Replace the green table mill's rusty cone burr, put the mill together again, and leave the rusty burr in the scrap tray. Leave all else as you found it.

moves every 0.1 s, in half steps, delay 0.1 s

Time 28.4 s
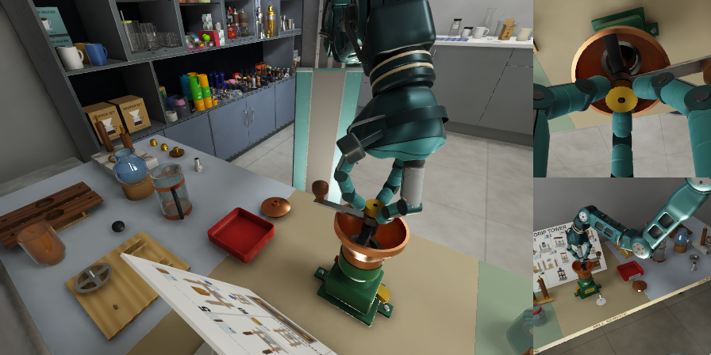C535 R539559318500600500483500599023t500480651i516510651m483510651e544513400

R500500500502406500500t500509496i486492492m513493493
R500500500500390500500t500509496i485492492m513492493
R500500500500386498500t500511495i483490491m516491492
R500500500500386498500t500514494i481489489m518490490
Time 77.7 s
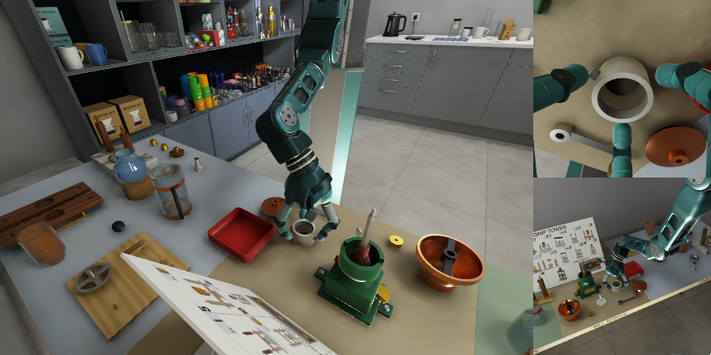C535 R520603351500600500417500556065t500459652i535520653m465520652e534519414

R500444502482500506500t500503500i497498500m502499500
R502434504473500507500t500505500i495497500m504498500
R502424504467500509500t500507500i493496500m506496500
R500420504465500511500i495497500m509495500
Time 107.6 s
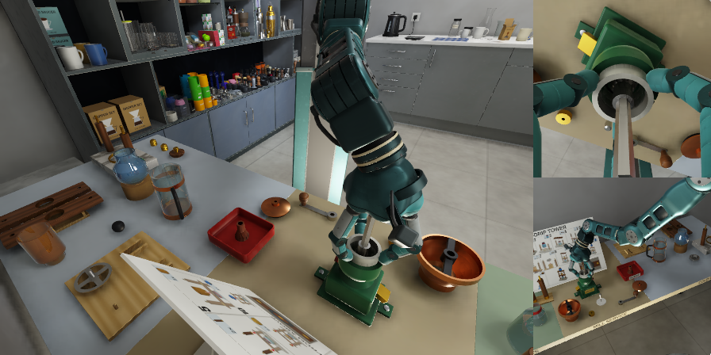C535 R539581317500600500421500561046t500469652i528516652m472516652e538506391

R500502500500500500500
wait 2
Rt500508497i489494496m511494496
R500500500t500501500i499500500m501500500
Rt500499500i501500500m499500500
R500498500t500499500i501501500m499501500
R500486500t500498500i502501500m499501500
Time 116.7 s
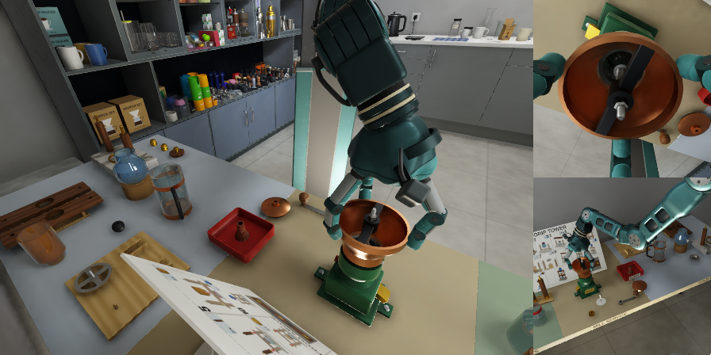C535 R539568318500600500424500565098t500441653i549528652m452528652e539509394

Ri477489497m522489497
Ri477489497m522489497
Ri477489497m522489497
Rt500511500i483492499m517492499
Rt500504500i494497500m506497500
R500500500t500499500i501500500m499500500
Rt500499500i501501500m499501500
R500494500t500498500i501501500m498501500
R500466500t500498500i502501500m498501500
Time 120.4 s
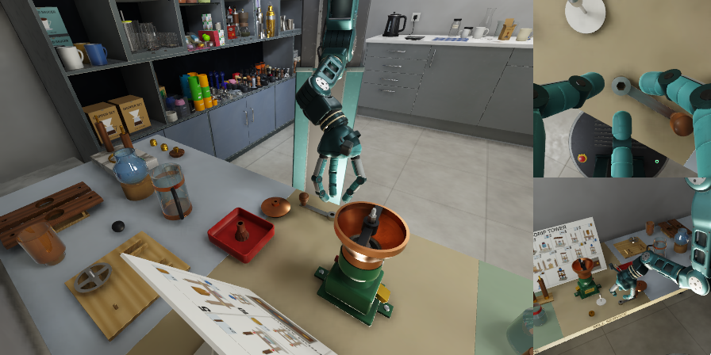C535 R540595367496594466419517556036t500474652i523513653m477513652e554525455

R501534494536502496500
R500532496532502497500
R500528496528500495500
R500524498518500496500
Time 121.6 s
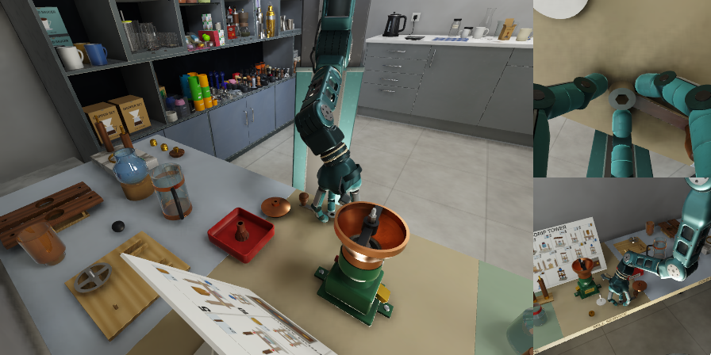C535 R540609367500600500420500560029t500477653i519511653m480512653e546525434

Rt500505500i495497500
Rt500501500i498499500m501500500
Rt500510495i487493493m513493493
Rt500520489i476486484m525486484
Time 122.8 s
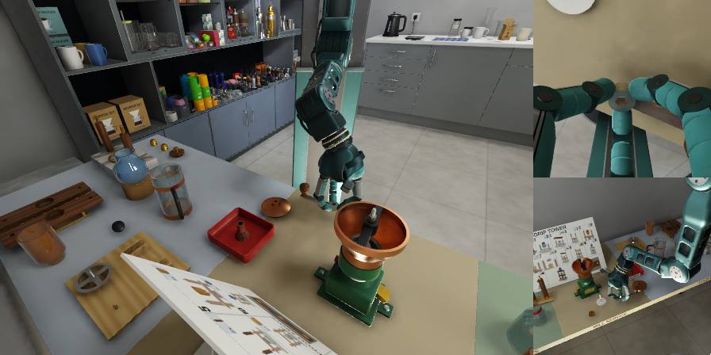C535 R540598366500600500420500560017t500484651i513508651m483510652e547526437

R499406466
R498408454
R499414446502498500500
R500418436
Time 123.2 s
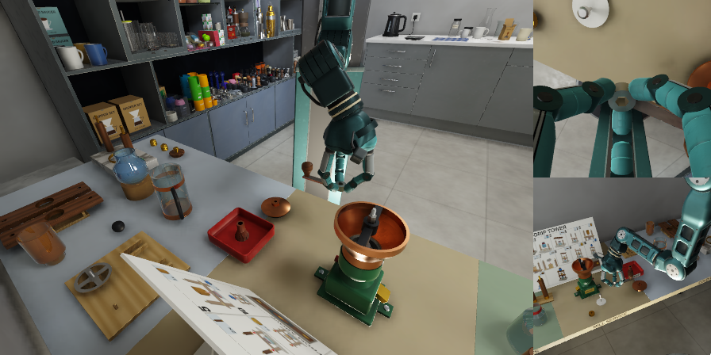C535 R540578358500600500420500559017t500484651i513508651m483510652e546525433

R497426430i471484478m532481476
R497430424
R498438418
R498444414500498500500i470484478
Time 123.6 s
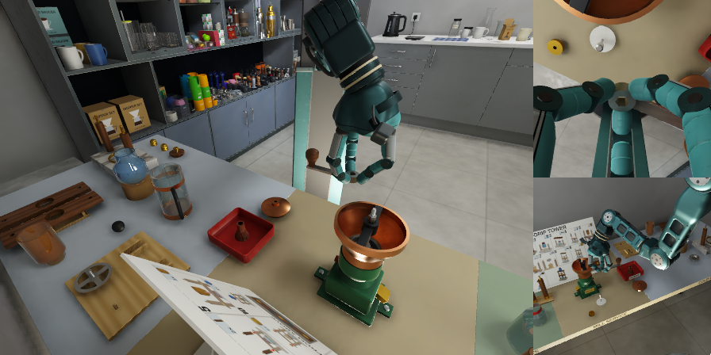C535 R539563343500600500419500559017t500484651i513508651m484510652e542521417

R497454412i470484478
R497464410i470484478
R496480422i470485478
R499498444i470485478
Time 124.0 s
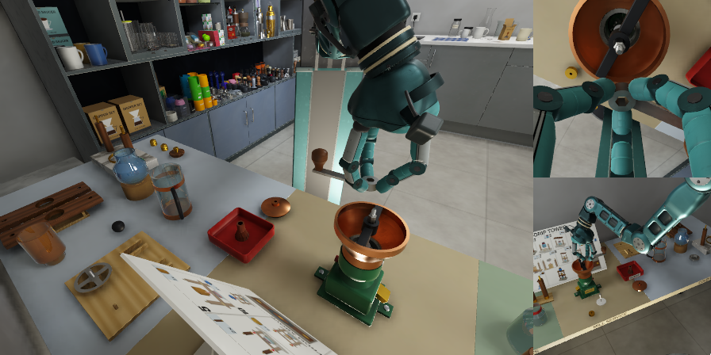C535 R539554324500600501419500558017t500484651i513508651m484510652e539511398

R499510468i470485478
R501510488i470485478
R500504498i470485478
R500502502498500500500i470485478
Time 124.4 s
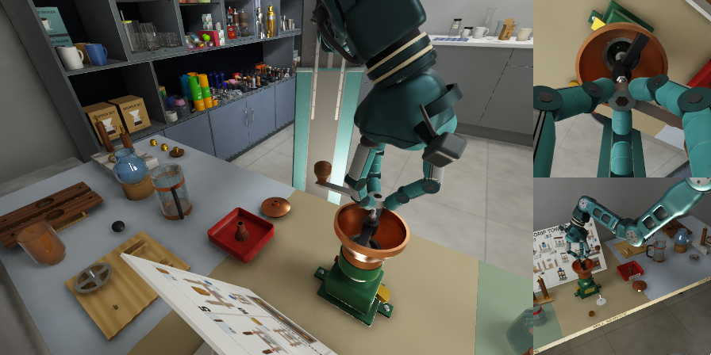C535 R539555317500600501419500558017t500484651i513508651m484510652e538506391

Ri470485478
Ri470485478
Ri470485478
R500500498502500502500t499523486i470485478
R500504496509500505500t499523486i470485478
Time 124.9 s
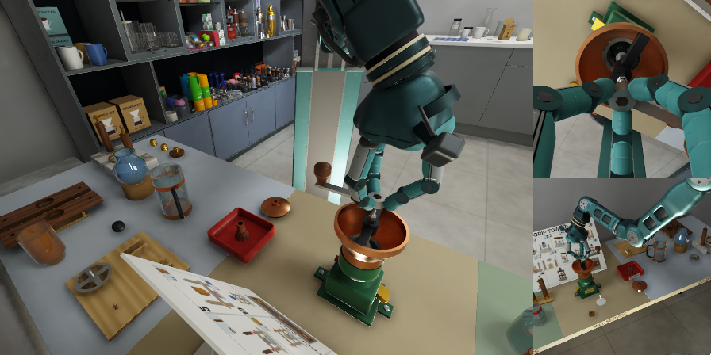C535 R539556318500600500419500558017t500484651i513508651m484510652e538507392

R502510496509500505500i470485478m532481475
R502518498504500504500i470486478
R500524500i470486478
R500526500t499523487i470486478
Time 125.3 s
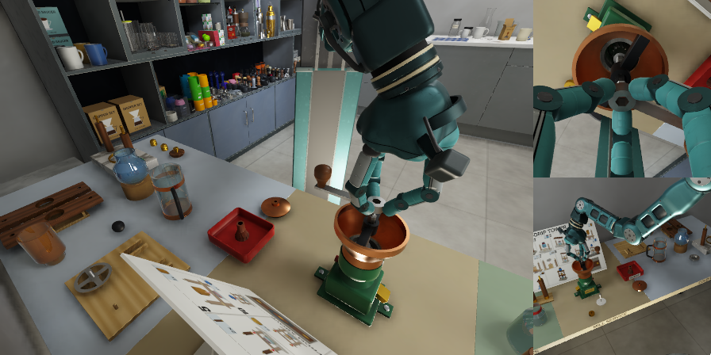C535 R539558317497600504419495558017t500484651i514508651m484510652e539505389

R500524502t499523487i470486478
R500518500t499523487i470486478
R500512500t499523487i469486478
Rt499523487i469486478
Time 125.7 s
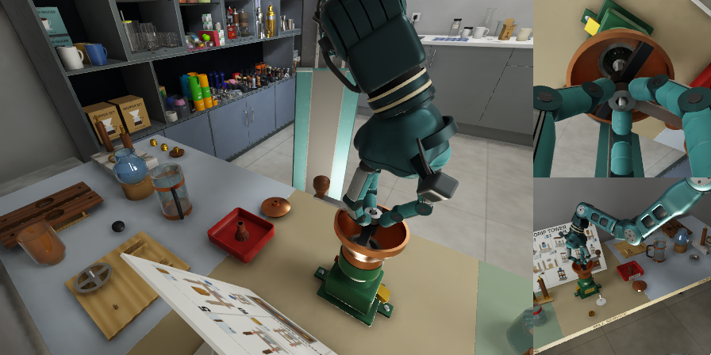C535 R539563317497600504419495558017t500484651i514508651m484510652e539505390

Ri469486478
Rt499523487i469486478
Rt499523487i469486478
Rt500512494i483493491m518489490
Rt500501500i499500500m501500500
R500498500t500499500i501500500m499500500
Rt500499500i501501500m499501500
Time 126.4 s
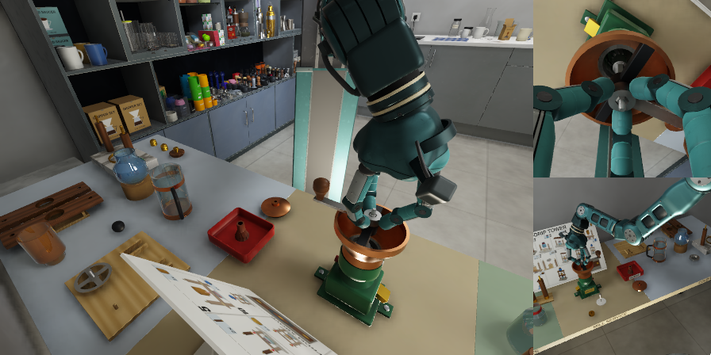C535 R539563317497600504419495558020t500483652i515508652m482510653e539505390

R500494500t500498499i501501499m499501499
R500480500t500498499i502501499m499501499
R505462506496496500500t500490500i509505500m493504500
R514450519488492501500t500489501i510506501m492505500
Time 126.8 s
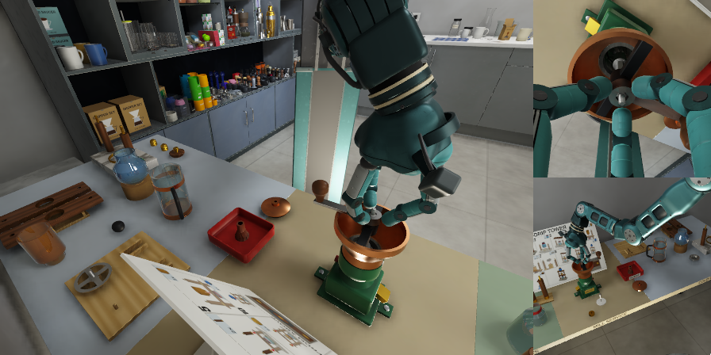C535 R539560317497600504419495558024t500481651i517510652m481511652e539505390

R530460539480486500500t500494501i506503501m496502500
R546486564474482501500t500498500i503501500
R558516577472480501500
R560538579470480499500
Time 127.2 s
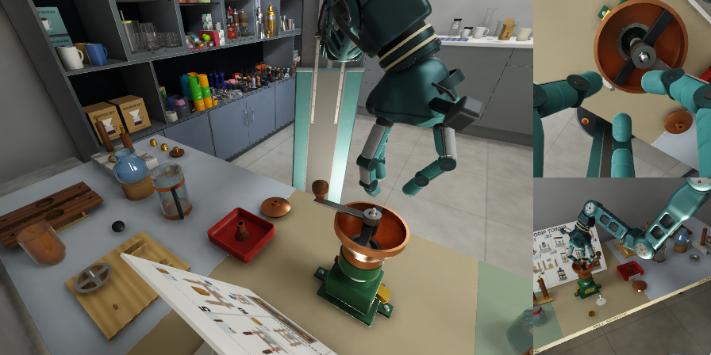C535 R546554326497599487413504549040t500472652i524514652m475514652e542514402

R556556575470480499500
R551568571470478499500
R549576566470478497500
R544582558470480497500
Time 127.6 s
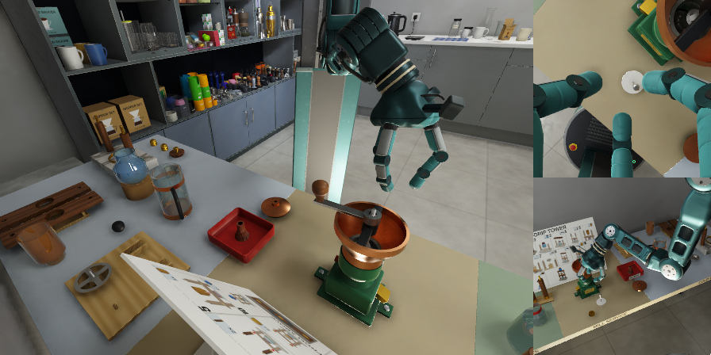C535 R558567342501594465406514532040t500472652i525514652m475514652e548524429

R537586553472480497500
R533586545472480499500
R526574536476482500500
R516556525482486502500
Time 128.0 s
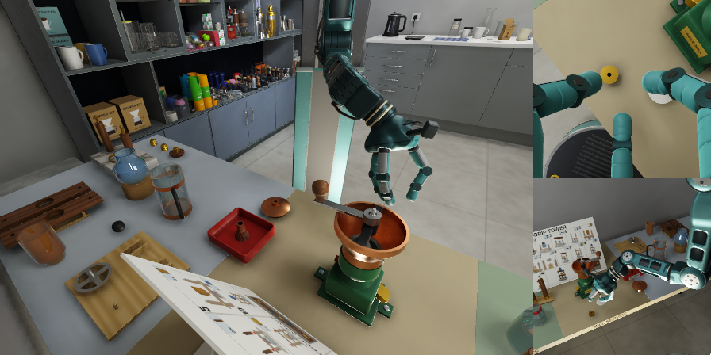C535 R566585352509584447403520515040t500472652i525514652m476514652e550526448

R509534513488490501500
hold
hold
hold
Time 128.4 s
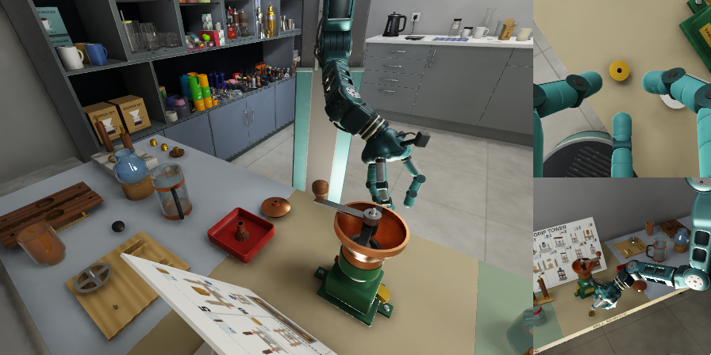C535 R568590354512580441402520508040t500472652i525514652m476514652e550526452

R500500500
hold
R502504496508500501500
R501506492516498502500
R503510488525498506500
R505514485531498507500
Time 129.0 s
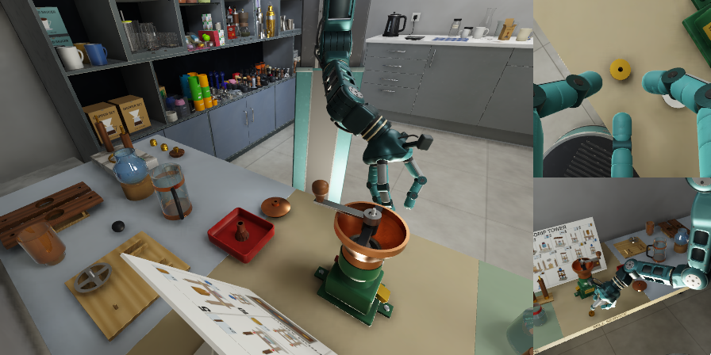C535 R568591354511583446402519508040t500472652i525514652m476514652e550526449

R504516480533498507500
R504520476533498507500
R505524473533498509500
R507526473531498509500
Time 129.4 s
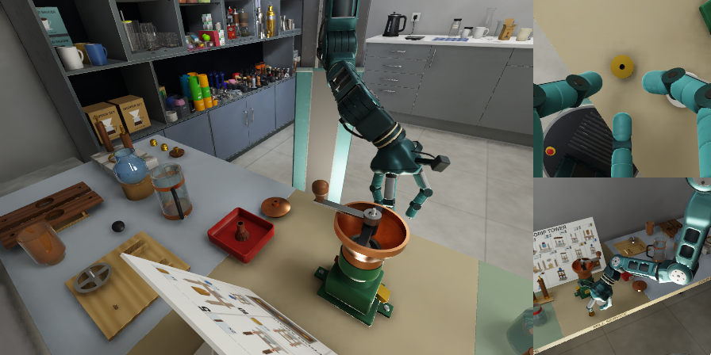C535 R569595350507594467401511510040t500472652i525514652m476514652e549525435

R505526473531500507500
R504526478531500507500
R502524484527498505500
R503522492520498504500
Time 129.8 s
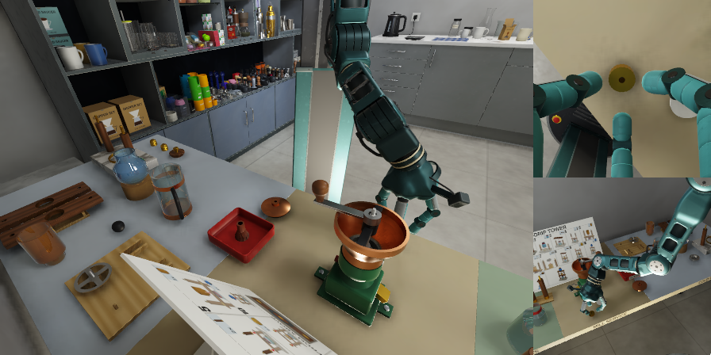C535 R570601345502599490401503512040t500472652i525514652m476514652e550520415

R502522496512500501500
R500524500504500500500
R498520502
R500512500t500501500i498499500m502499500
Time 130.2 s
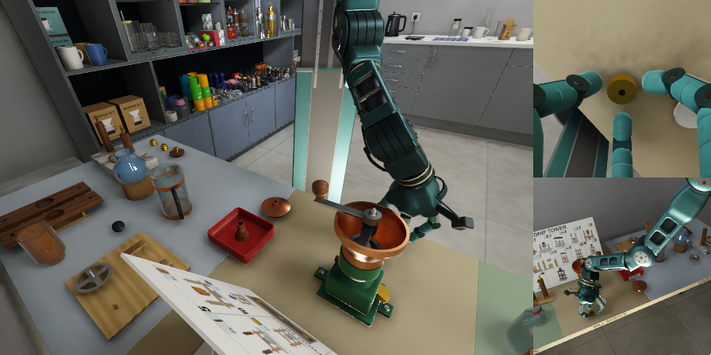C535 R571606344500600500401500511040t500472652i525514652m476514652e551515403

R500508500t500504500i496498500m504498500
hold
R500502500t500504500i496498500m504498500
Rt500504500i496498500m504498500
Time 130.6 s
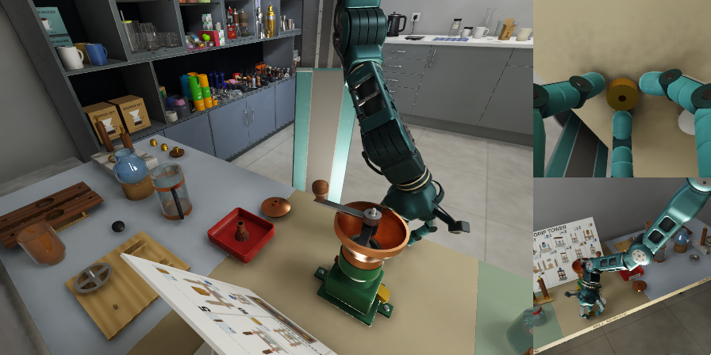C535 R570608345500600500401500511034t500475652i522513652m478513652e551514401

Ri496498500
Rt500504500i496498500m504498500
Rt500504500i496498500m504498500
Rt500499500i499500500m501500500
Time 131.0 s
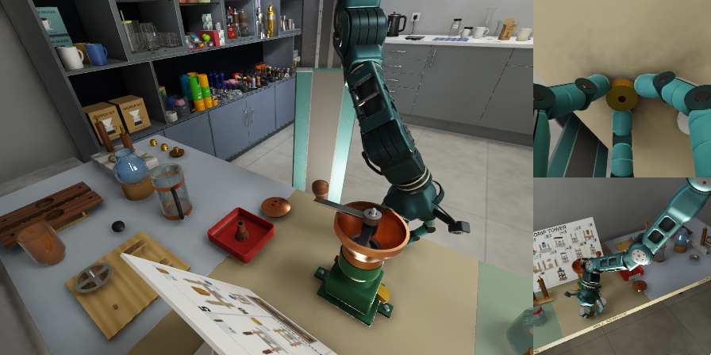C535 R570608345500600500401500511025t500479652i518510653m482510653e551514401

R500498500t500505498i492495496m508496496
R500486500t500511494i484491491m515491491
R500468500t500516492i480488488m520489488
R498444498500496500500t500515493i481489489
R493422495500492500500
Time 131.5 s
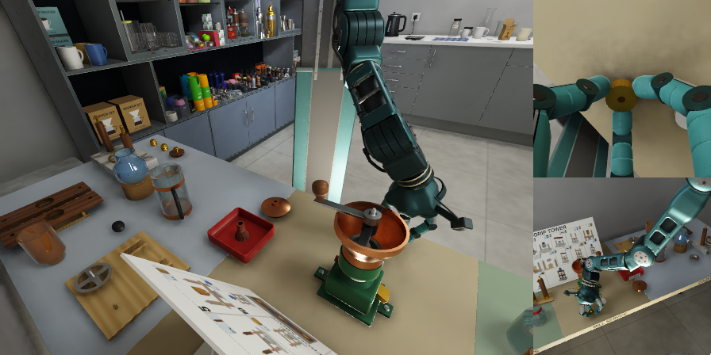C535 R570605344500600500401500511022t500480651i516509652m483510651e551516404

R485404489500488500500
R478398482500484500500
R469400473500484502500
R460404464502484502500
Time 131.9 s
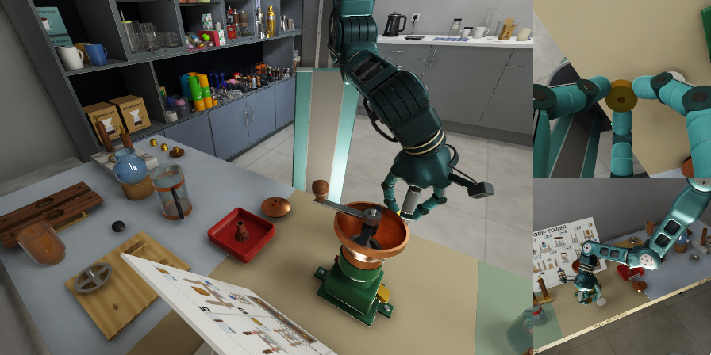C535 R568586342501600499400501502022t500480651i516509652m483510651e550518408

R454410458502484500500
R447416453502484500500
R439424448500484500500
R434430444500484500500
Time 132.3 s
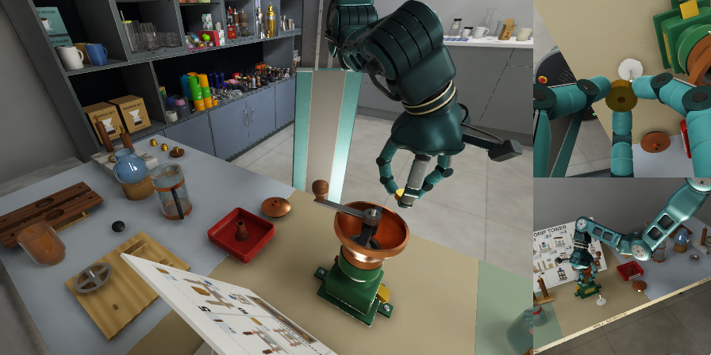C535 R558566334500600500400500490022t500480651i516509652m483510651e546512398

R434442444500484500500
R434456444500484500500
R445478455500488502500
R463498467500490502500
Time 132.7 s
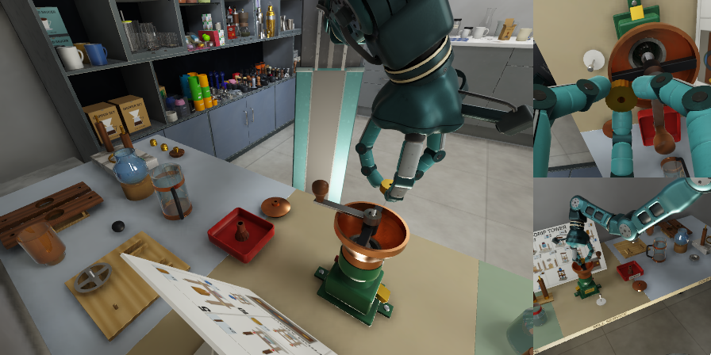C535 R544554322501600500402501478022t500480651i516509652m483510651e538499383

R482508484
R496506496
hold
hold
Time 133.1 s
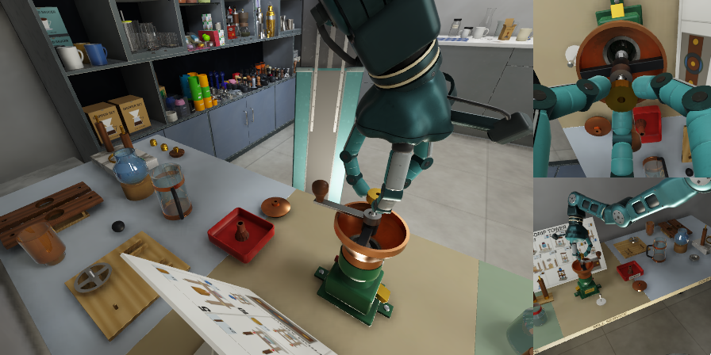C535 R539554318500600500403500474022t500480651i516509652m483510651e535491377

R500500500
hold
Ri482489490m518489490
R500504498500500498500
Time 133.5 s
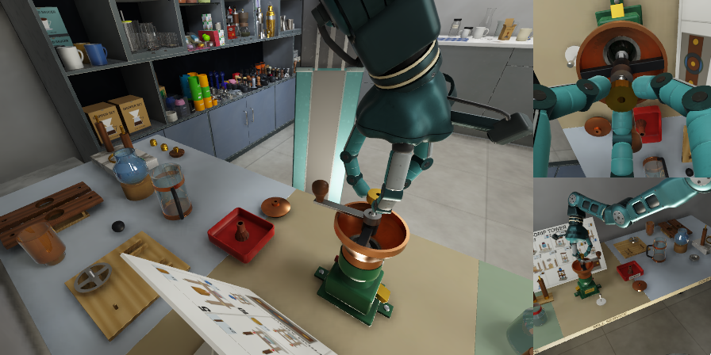C535 R539554318500600500403500474022t500480651i516509652m483510651e535491378

R500508498
R500512500
R500516500
R500516500
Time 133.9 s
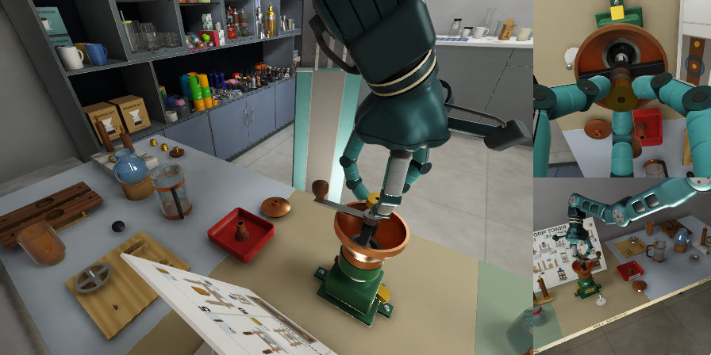C535 R539557317501600500403501474022t500480651i516509652m483510651e535490377

R500512500m518488489
Rm518488489
Rm518488489
Rm518488489
Ri483489489m517488489
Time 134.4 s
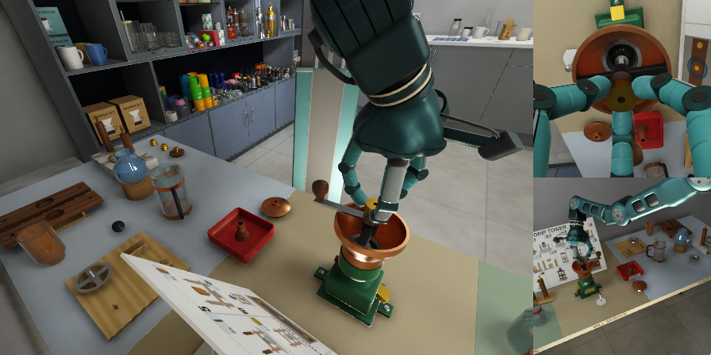C535 R539559317501600500403501474022t500480651i516509652m483510651e535490377

Rt500515493i482489489m518488489
Ri482488489m518488489
R502500500500508502500i481488489m519487489
R500500500500546502500t500516492m519487488
R500500500500588500500i481488488m519487488
R500500500500608500500i482488489m519487489
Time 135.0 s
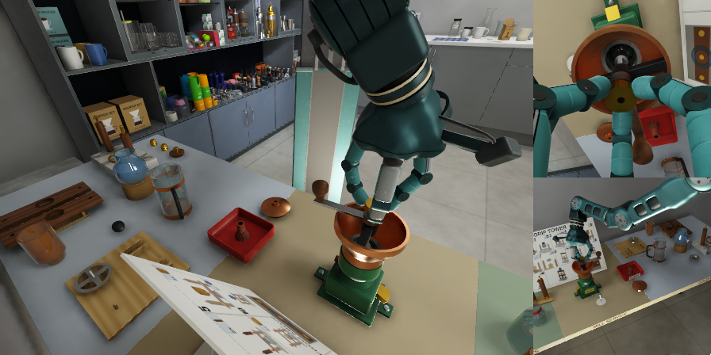C535 R539559317500600500400500497022t500480651i516509652m483510651e535494379

R500500500500612500500i482488489m519487489
R500500500500612500500i481488488m519487488
R500500500498612500500i481488489m519487488
R502500500498614500500i481488489m519487488
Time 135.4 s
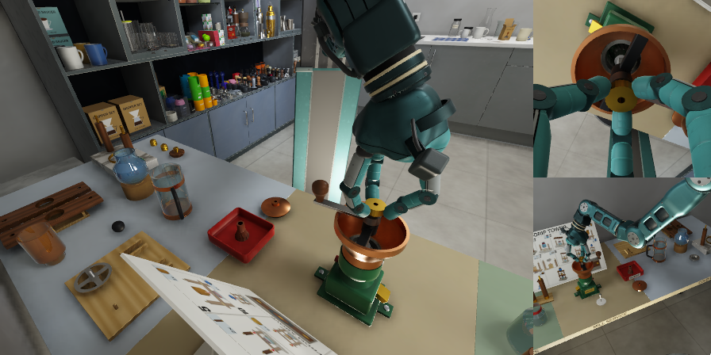C535 R539559318500600501430499571022t500480651i516509651m483510652e539507393

R502500500498606500500t500512495i486491492m515490492
R502500500500566500500t500504499i495497498m505496498
R500500498500516500500t500499500i500500499m499500500
R500500500500456500500t500499500i501500500m499501500
